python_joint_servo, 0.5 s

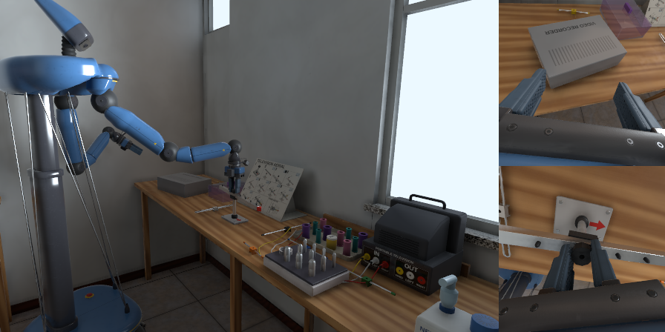R joints 40 44 57 0 -100 132, 538 -598 161, 0 0 -100, 14 -99 0, 26. L joints 21 -2 132 42 -91 141, 503 215 284, 67 -46 -57, -57 -82 0, 94. Torso joints 736. Base. Camera -625 -1665 578, 76 63 -18, 64 -77 1
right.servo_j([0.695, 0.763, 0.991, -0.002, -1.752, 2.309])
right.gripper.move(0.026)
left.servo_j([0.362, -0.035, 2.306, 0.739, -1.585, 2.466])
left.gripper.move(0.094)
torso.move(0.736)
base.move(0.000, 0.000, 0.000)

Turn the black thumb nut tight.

right.servo_j([0.696, 0.763, 0.992, 0.000, -1.752, 2.739])
right.gripper.move(0.041)
